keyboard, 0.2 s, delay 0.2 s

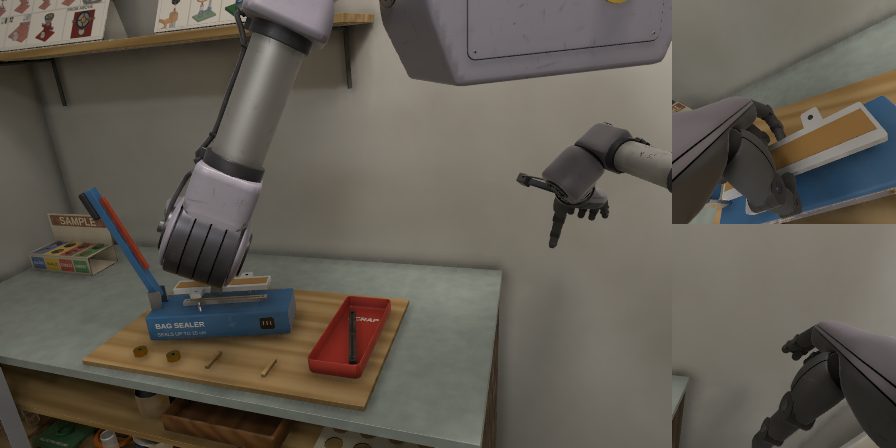R 435 398 961, 2 94 34, 68 -26 69, 96, tips 15 -12 123, 26 105 124, 5 106 125, -16 106 122, -40 102 103. L -286 463 944, 0 100 0, 13 0 -99, 24, tips 15 -20 109, 23 -73 110, 5 -45 63, -12 -43 56, -28 -40 51. Base. Camera 570, -3 34 94, 100 9 0

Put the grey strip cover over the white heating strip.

L> d1 f6 x15
